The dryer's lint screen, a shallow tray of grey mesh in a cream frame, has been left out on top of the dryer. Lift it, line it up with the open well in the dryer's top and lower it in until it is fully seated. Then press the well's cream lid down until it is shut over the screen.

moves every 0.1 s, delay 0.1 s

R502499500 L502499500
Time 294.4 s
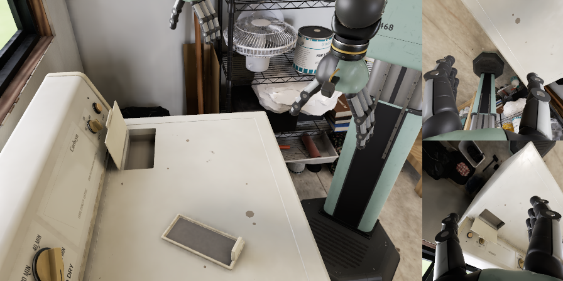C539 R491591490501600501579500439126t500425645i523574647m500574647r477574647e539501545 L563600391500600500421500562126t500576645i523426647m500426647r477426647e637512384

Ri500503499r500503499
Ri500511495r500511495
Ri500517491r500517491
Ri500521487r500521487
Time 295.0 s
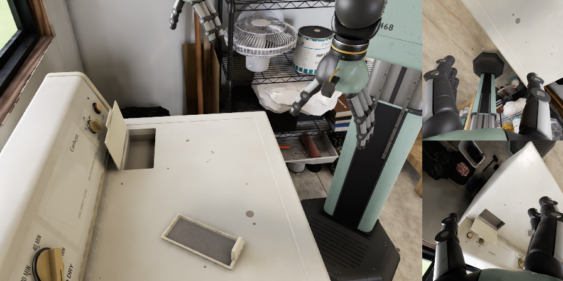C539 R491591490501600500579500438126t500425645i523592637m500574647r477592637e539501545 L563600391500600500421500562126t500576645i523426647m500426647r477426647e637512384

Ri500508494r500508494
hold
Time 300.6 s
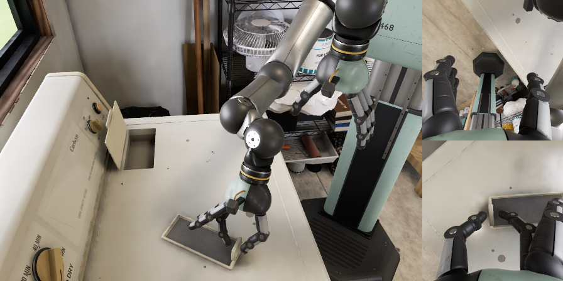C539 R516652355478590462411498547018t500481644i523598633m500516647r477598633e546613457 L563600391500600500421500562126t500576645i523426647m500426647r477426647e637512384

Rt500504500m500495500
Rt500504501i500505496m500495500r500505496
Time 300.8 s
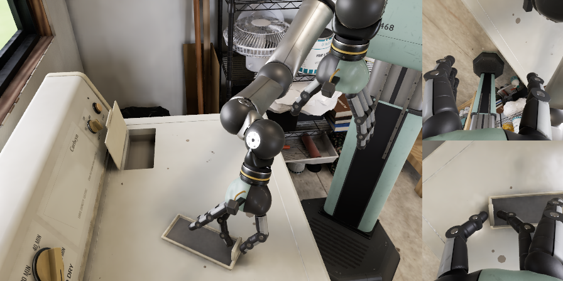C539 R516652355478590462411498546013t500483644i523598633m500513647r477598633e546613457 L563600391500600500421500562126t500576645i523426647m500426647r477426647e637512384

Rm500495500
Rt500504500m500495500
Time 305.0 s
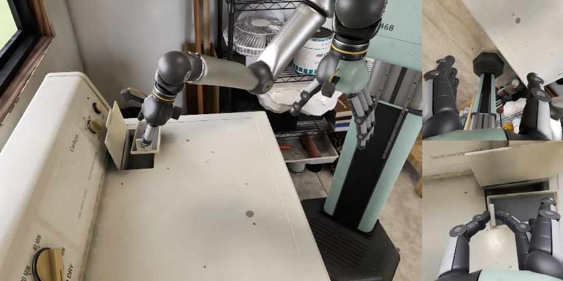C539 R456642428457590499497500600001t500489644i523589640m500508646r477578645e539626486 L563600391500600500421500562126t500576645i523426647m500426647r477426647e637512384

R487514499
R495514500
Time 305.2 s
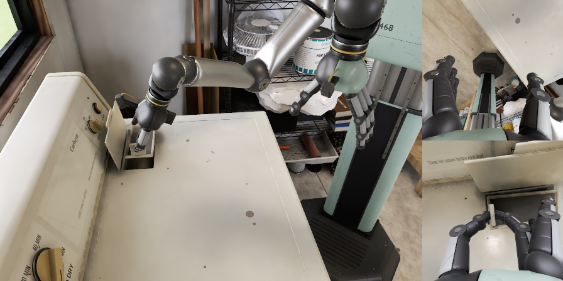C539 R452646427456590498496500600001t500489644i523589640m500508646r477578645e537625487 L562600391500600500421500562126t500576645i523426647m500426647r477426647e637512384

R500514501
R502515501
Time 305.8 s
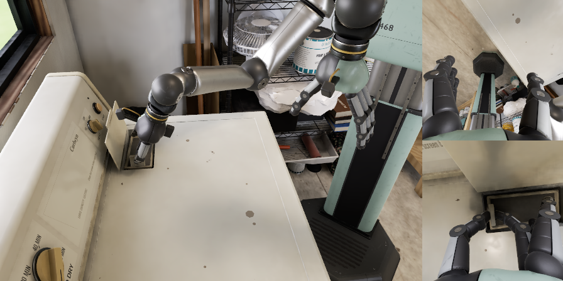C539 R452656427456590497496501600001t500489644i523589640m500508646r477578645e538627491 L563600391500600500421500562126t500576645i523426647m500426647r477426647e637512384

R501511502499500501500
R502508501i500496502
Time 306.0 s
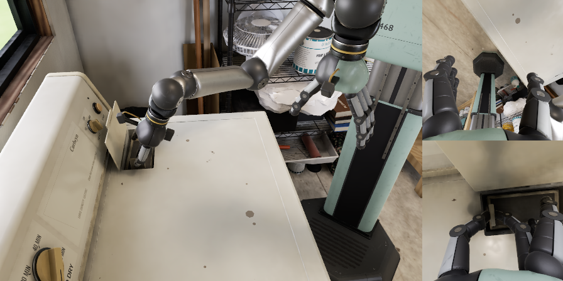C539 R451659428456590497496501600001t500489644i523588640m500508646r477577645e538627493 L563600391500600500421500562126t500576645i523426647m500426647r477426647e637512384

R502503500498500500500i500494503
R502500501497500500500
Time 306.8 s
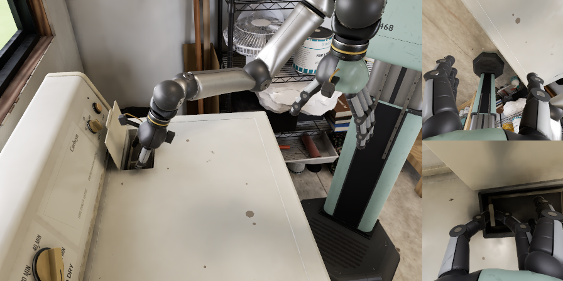C539 R451661428456589491496508600001t500489644i523578645m500508646r477577645e540629494 L563600391500600500421500562126t500576645i523426647m500426647r477426647e637512384

hold
hold
R501498501t500515493m500474485
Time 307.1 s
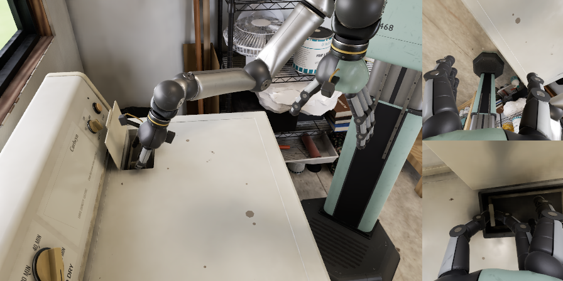C539 R451661428456589491496508600001t500489644i523578645m500508646r477577645e540629494 L563600391500600500421500562126t500576645i523426647m500426647r477426647e637512384

Rt500505498m500490496
R502497501t500499500m500500501
R502495501t500501500m500499500
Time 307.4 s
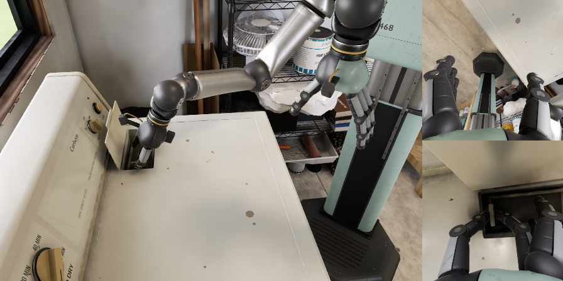C539 R451661428456589491496508600004t500487645i523578645m500509647r477577645e540629494 L563600391500600500421500562126t500576645i523426647m500426647r477426647e637512384

R503488500t500500499m500500499
R503480500t500502499m500498499
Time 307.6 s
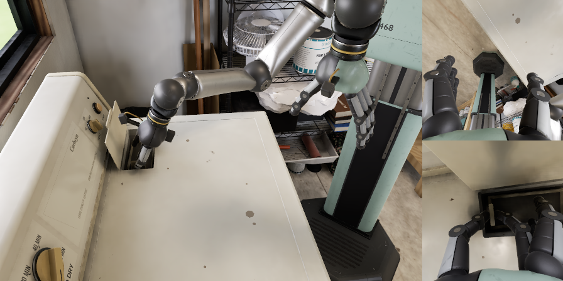C539 R452659428456589491496508600005t500487645i523578645m500510647r477577645e540629493 L563600391500600500421500562126t500576645i523426647m500426647r477426647e637512384

R503474500498503498500t500500499m500500499
R502472500496508496500t500496500m500504499
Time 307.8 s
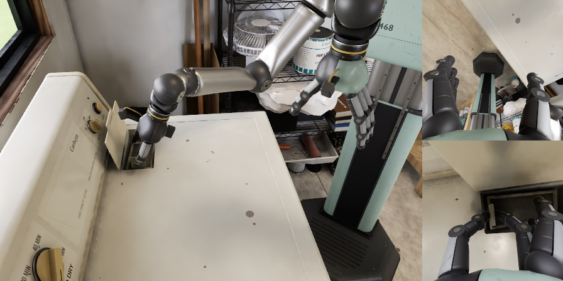C539 R452654428457590491497509600006t500487644i523578645m500510647r477577645e541629491 L563600391500600500421500562126t500576645i523426647m500426647r477426647e637512384

R499473500493515494500t500490500i500512494m500510499r500512494
R496474500491522492500t500488500i500514492m500513499r500514492
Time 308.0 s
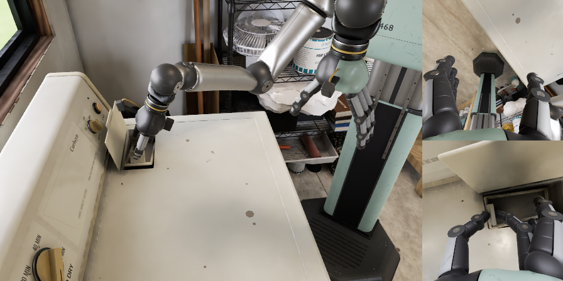C539 R452648428460591490508514599012t500484644i523580644m500513646r477579644e540627487 L563600391500600500421500562126t500576645i523426647m500426647r477426647e637512384

R494474500489525490500t500493500i500514492m500509500r500517490
R494473501488526489500t500497500i500513491m500504500r500515490
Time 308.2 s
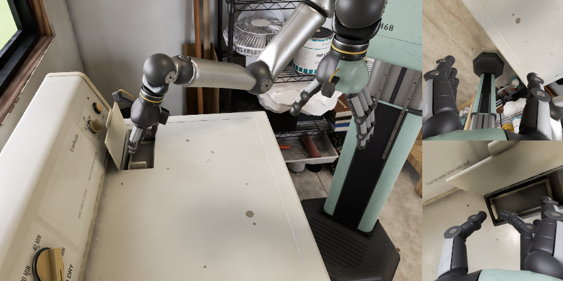C539 R450643428465593489528521594026t500477644i523590638m500521646r477590638e539624482 L563600391500600500421500562126t500576645i523426647m500426647r477426647e637512384

R495473501488527489500i500510493m500500501r500512492e487481487
R495473501488527489500i500508493
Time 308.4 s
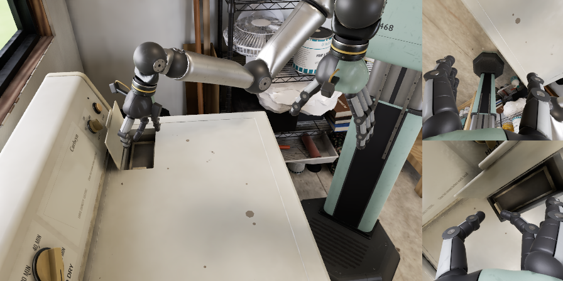C539 R449637428471595487548526584027t500477645i523597634m500522646r477600632e536620479 L563600391500600500421500562126t500576645i523426647m500426647r477426647e637512384

R493476502489526490500i500505496
R490479501489525490500r500502498
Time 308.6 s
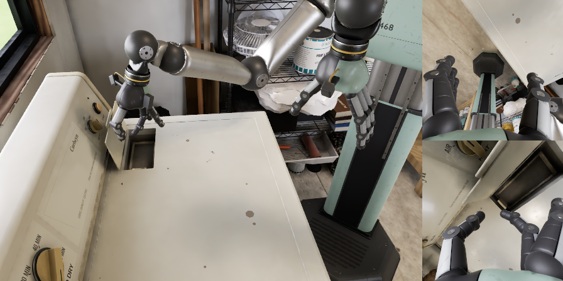C539 R447632429476596483566529570027t500477645i523601631m500521647r477600631e533616477 L563600391500600500421500562126t500576645i523426647m500426647r477426647e637512384

R482489500490522491500
R476498499491520492500r500503497e481469489
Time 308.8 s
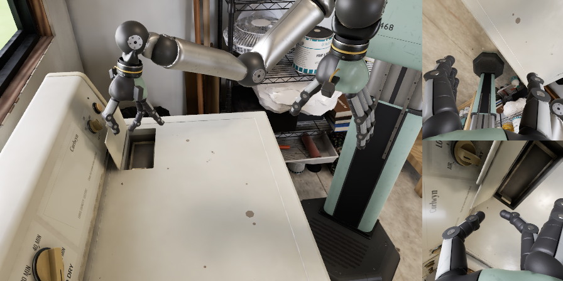C539 R443630429480596479579528555027t500477645i523603629m500521647r477600631e530611475 L563600391500600500421500562126t500576645i523426647m500426647r477426647e637512384

R477502499493516494500e483469490
R483502500496511497500e488475491
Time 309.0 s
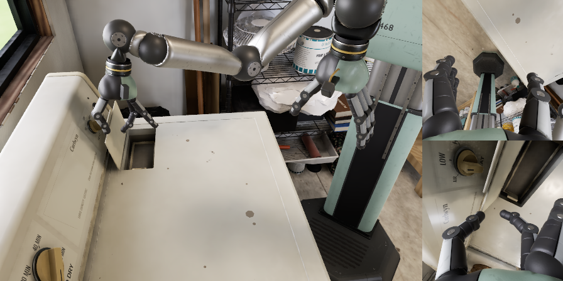C539 R438630428483595476586527543027t500477645i523602629m500521647r477600631e526605473 L563600391500600500421500562126t500576645i523426647m500426647r477426647e637512384

R493501499498505499500
hold
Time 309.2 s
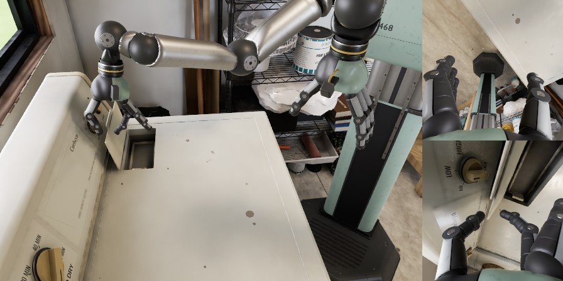C539 R435631428483595475589526538027t500477645i523602629m500521647r477600631e525602472 L562600391500600500421500562126t500576645i523426647m500426647r477426647e637512384

hold
hold
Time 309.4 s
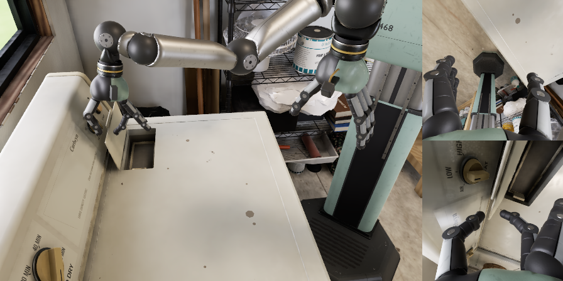C539 R435631428483595474589526538027t500477645i523602629m500521647r477600631e525602472 L563600391500600500421500562126t500576645i523426647m500426647r477426647e637512384

R502506501500500500500
R502514501
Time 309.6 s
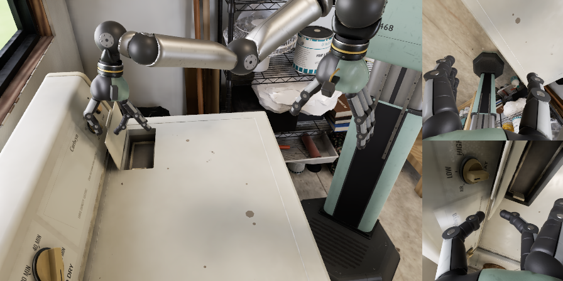C539 R435632428483595474589526538027t500477645i523602629m500521647r477600631e525602471 L563600391500600500421500562126t500576645i523426647m500426647r477426647e637512384

R503518501
R505516501500500499500
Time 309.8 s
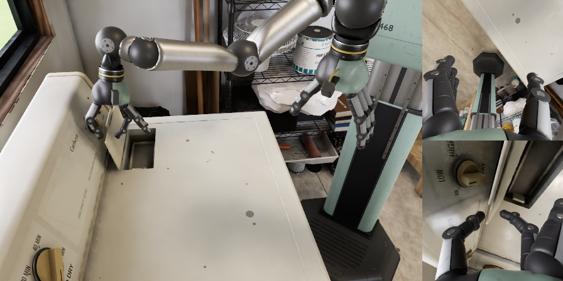C539 R435636428483595474589526538027t500477645i523602629m500521647r477600631e526604471 L563600391500600500421500562126t500576645i523426647m500426647r477426647e637512384

R511509501
R517499502501500498500
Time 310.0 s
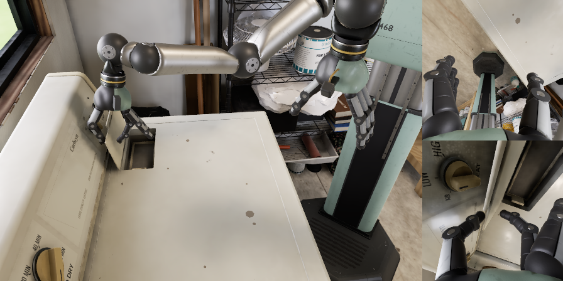C539 R437639428484595474589525538027t500477645i523602629m500521647r477600631e528606471 L563600391500600500421500562126t500576645i523426647m500426647r477426647e637512384

R524496503502500497500
R527497503502500495500
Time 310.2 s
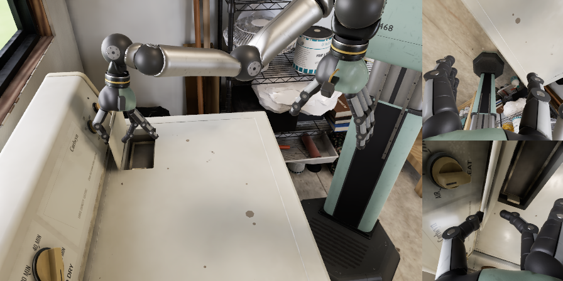C539 R442638429486596476589523539027t500476645i523602629m500521647r477600631e529609473 L563600391500600500421500562126t500576645i523426647m500426647r477426647e637512384

R530501503502500494500t500501501
R530505503503499494500
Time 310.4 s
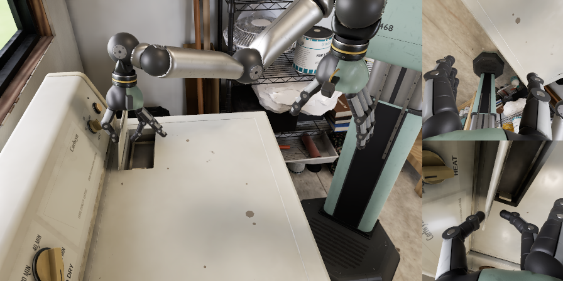C539 R448639429490597477590518539027t500476645i523602629m500521647r477600631e530612475 L563600391500600500421500562126t500576645i523426647m500426647r477426647e637512384

R530510503503499494500t500502500
R527514503502499494500
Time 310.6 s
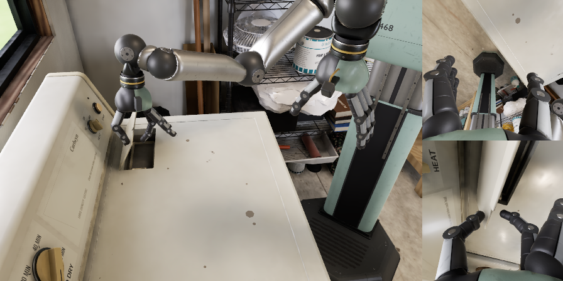C539 R455641430495598479591514540027t500476645i523602629m500521647r477600631e532615477 L563600391500600500421500562126t500576645i523426647m500426647r477426647e637512384

R524518502502499493500
R521521501503500493500
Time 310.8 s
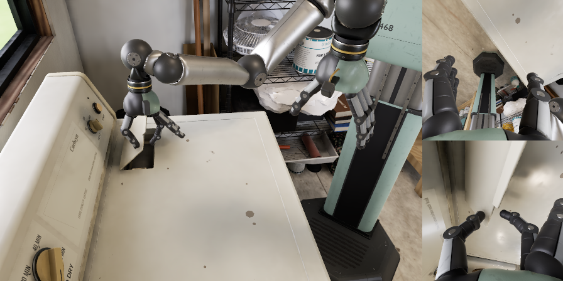C539 R460645430499598481591509541026t500477645i523602629m500521647r477600631e534618478 L563600391500600500421500562126t500576645i523426647m500426647r477426647e637512384

R516521501502500495500
R512519501501499497500
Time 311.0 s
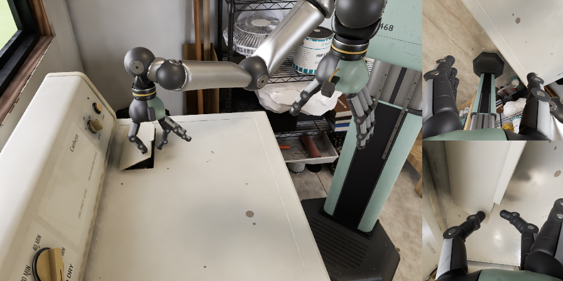C539 R463650430503598482591504541026t500477645i523602629m500521647r477600631e536620478 L563600391500600500421500562126t500576645i523426647m500426647r477426647e637512384

R508515501t500501500
R505512501
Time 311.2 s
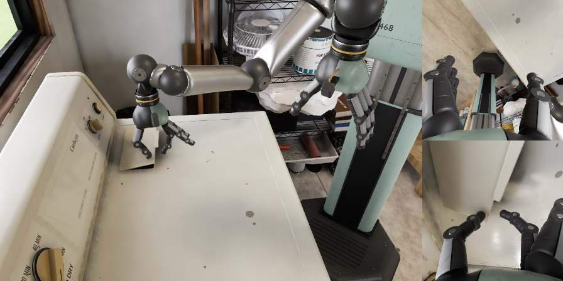C539 R465654430505598483591503542026t500478645i523602629m500521647r477600631e537621478 L563600391500600500421500562126t500576645i523426647m500426647r477426647e637512384

R504509501
R503508500t500499500
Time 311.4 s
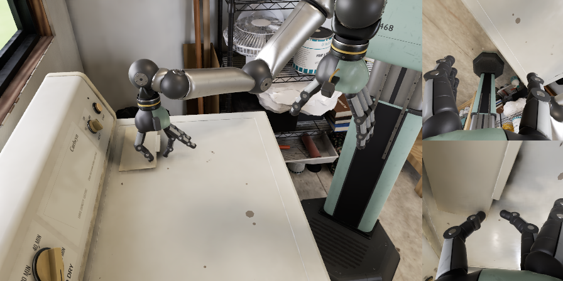C539 R465657431505598483591503541025t500478645i523602629m500521647r477600631e538622478 L563600391500600500421500562126t500576645i523426647m500426647r477426647e637512384

R502504500
R503503500
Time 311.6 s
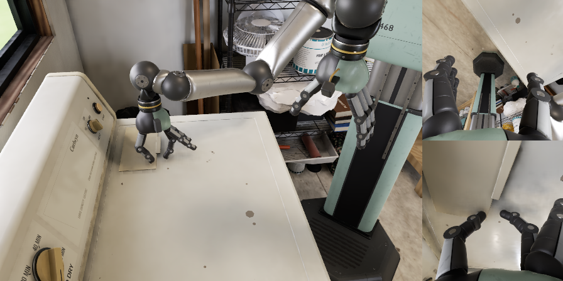C539 R465657431504598482591503541025t500478645i523602629m500521647r477600631e538622478 L563600391500600500421500562126t500576645i523426647m500426647r477426647e637512384

hold
R502503500501500499500
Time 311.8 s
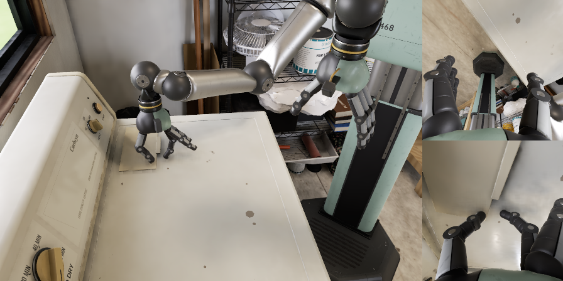C539 R465657431504598482591504541025t500478644i523602629m500521647r477600631e539622478 L563600391500600500421500562126t500576645i523426647m500426647r477426647e637512384

hold
Rt500498501
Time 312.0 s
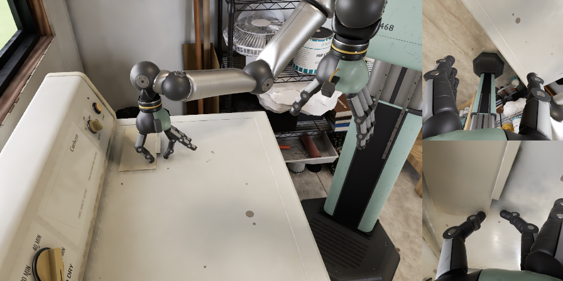C539 R465657430504598483591503541025t500478644i523602629m500521647r477600631e538622478 L563600391500600500421500562126t500576645i523426647m500426647r477426647e637512384

R502501500
R502494500
R502486500t500496501m500502500
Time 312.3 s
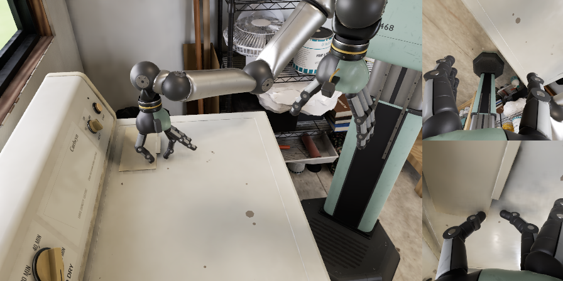C539 R465657430504598483591503541026t500478645i523602629m500521647r477600631e538622478 L563600391500600500421500562126t500576645i523426647m500426647r477426647e637512384

R501478500t500494501m500505500
R502475500t500491500m500509500e496494498
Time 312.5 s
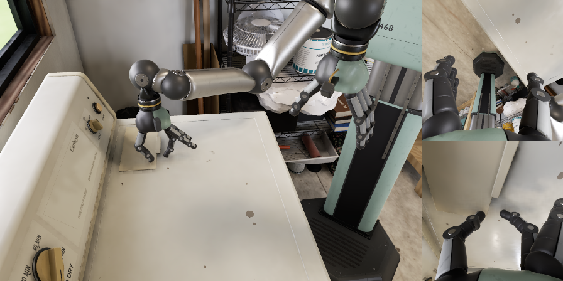C539 R465654430505598483591502541028t500476645i523602629m500522647r477600631e537621479 L562600391500600500421500562126t500576645i523426647m500426647r477426647e637512384

R502475500t500490500m500511500e504498491
R501481499t500488500m500512500e508499486
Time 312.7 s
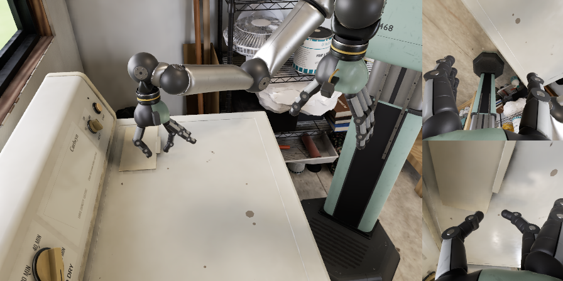C539 R465648430505599483591502541038t500471645i523602629m500527647r477600631e537621478 L563600391500600500421500562126t500576645i523426647m500426647r477426647e637512384

R501490499t500490500m500509500e505498489
hold
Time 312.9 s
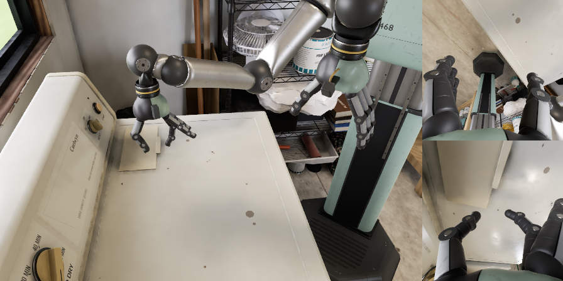C539 R465645430505598483591502541051t500465645i523602629m500534647r477600631e539621475 L563600391500600500421500562126t500576645i523426647m500426647r477426647e637512384

hold
R501499501
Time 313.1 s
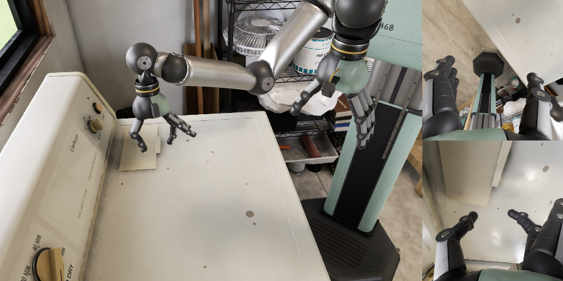C539 R465645430505599484591502541058t500461645i523602629m500537647r477600631e539621475 L563600391500600500421500562126t500576645i523426647m500426647r477426647e637512384

hold
hold
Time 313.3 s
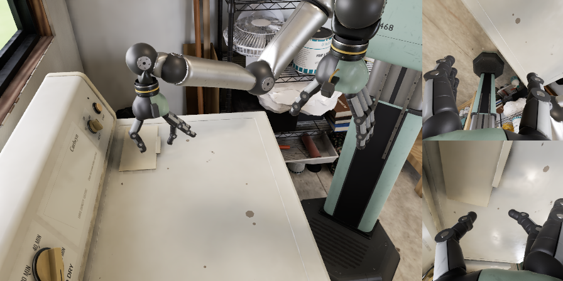C539 R465645430505598483591502541059t500461645i523602629m500537647r477600631e539621475 L563600391500600500421500562126t500576645i523426647m500426647r477426647e637512384

hold
hold
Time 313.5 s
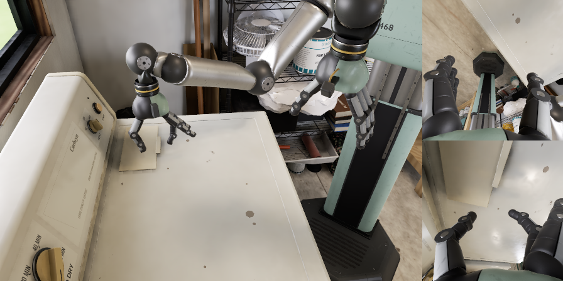C539 R465645430505598483591502541059t500460645i523602629m500537647r477600631e539621475 L563600391500600500421500562126t500576645i523426647m500426647r477426647e637512384

hold
hold
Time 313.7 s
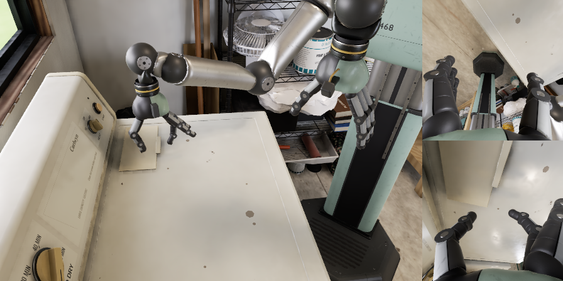C539 R465645430505598483591502541059t500460645i523602629m500537647r477600631e539621475 L563600391500600500421500562126t500576645i523426647m500426647r477426647e637512384

hold
hold
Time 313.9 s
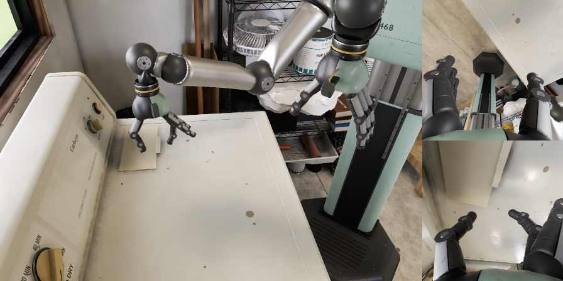C539 R465645430505598483591502541059t500460645i523602629m500537647r477600631e539621475 L563600391500600500421500562126t500576645i523426647m500426647r477426647e637512384

hold
hold
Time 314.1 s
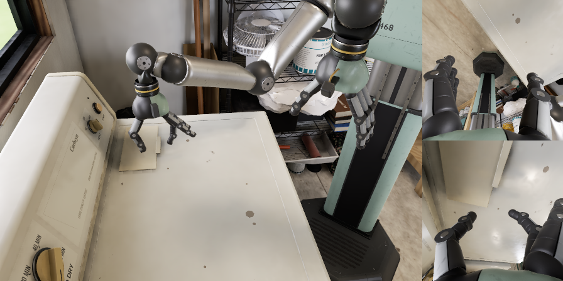C539 R465645430505598483591502541059t500460645i523602629m500537647r477600631e539621475 L563600391500600500421500562126t500576645i523426647m500426647r477426647e637512384

done
